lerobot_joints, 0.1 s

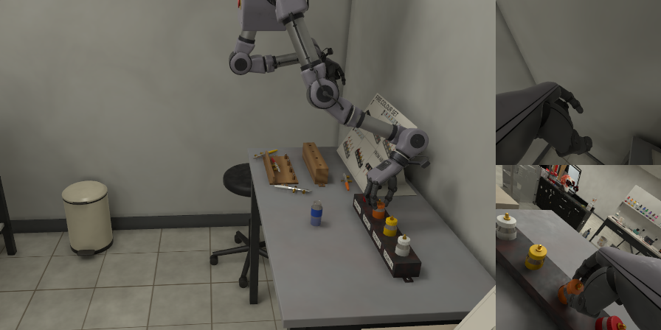R joints 15 18 53 0 -104 158, 320 -511 89, -2 -9 -100, -97 -22 3, 23, tips 17 28 124, 22 67 126, 5 65 125, -12 43 56, -28 40 51. L joints -23 1 124 -14 -58 63, 388 299 252, 36 -30 -88, -64 -77 0, 28, tips 15 -17 125, 23 -76 126, 5 -43 74, -11 -40 66, -27 -38 59. Torso joints 718. Base. Camera -218 -1799 826, 9 91 -42, 100 -9 1
{"right_j1.pos": 15.2, "right_j2.pos": 18.1, "right_j3.pos": 52.7, "right_j4.pos": -0.4, "right_j5.pos": -104.2, "right_j6.pos": 158.2, "right_grip.pos": 24, "right_thumb_x.pos": 17.1, "right_thumb_y.pos": 28.4, "right_thumb_z.pos": 123.6, "right_index_x.pos": 22.2, "right_index_y.pos": 67.0, "right_index_z.pos": 126.4, "right_middle_x.pos": 5.0, "right_middle_y.pos": 65.5, "right_middle_z.pos": 125.0, "right_ring_x.pos": -11.7, "right_ring_y.pos": 42.5, "right_ring_z.pos": 55.9, "right_little_x.pos": -27.8, "right_little_y.pos": 40.2, "right_little_z.pos": 51.1, "left_j1.pos": -22.9, "left_j2.pos": 1.3, "left_j3.pos": 124.0, "left_j4.pos": -14.3, "left_j5.pos": -58.4, "left_j6.pos": 63.3, "left_grip.pos": 29, "left_thumb_x.pos": 15.3, "left_thumb_y.pos": -16.7, "left_thumb_z.pos": 124.6, "left_index_x.pos": 23.1, "left_index_y.pos": -75.9, "left_index_z.pos": 126.0, "left_middle_x.pos": 5.0, "left_middle_y.pos": -43.4, "left_middle_z.pos": 74.0, "left_ring_x.pos": -11.3, "left_ring_y.pos": -40.2, "left_ring_z.pos": 65.9, "left_little_x.pos": -27.1, "left_little_y.pos": -37.8, "left_little_z.pos": 59.1, "t1.pos": 717.8, "forward.pos": 0.0, "left.pos": 0.0, "turn_left.pos": 0.0}

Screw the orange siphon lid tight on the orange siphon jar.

{"right_j1.pos": 18.9, "right_j2.pos": 18.8, "right_j3.pos": 47.5, "right_j4.pos": 4.8, "right_j5.pos": -104.6, "right_j6.pos": 164.9, "right_grip.pos": 9, "right_thumb_x.pos": 21.1, "right_thumb_y.pos": 58.4, "right_thumb_z.pos": 111.5, "right_index_x.pos": 20.2, "right_index_y.pos": 44.7, "right_index_z.pos": 119.1, "right_middle_x.pos": 5.0, "right_middle_y.pos": 50.3, "right_middle_z.pos": 118.9, "right_ring_x.pos": -11.6, "right_ring_y.pos": 42.6, "right_ring_z.pos": 55.8, "right_little_x.pos": -27.5, "right_little_y.pos": 40.2, "right_little_z.pos": 51.2, "left_j1.pos": -22.8, "left_j2.pos": 1.8, "left_j3.pos": 124.0, "left_j4.pos": -14.2, "left_j5.pos": -58.6, "left_j6.pos": 63.5, "left_grip.pos": 29, "left_thumb_x.pos": 15.2, "left_thumb_y.pos": -16.8, "left_thumb_z.pos": 124.6, "left_index_x.pos": 23.3, "left_index_y.pos": -76.3, "left_index_z.pos": 126.0, "left_middle_x.pos": 5.0, "left_middle_y.pos": -43.2, "left_middle_z.pos": 73.4, "left_ring_x.pos": -11.4, "left_ring_y.pos": -40.6, "left_ring_z.pos": 65.8, "left_little_x.pos": -27.1, "left_little_y.pos": -37.8, "left_little_z.pos": 59.2, "t1.pos": 717.6, "forward.pos": 0.0, "left.pos": 0.1, "turn_left.pos": 0.0}
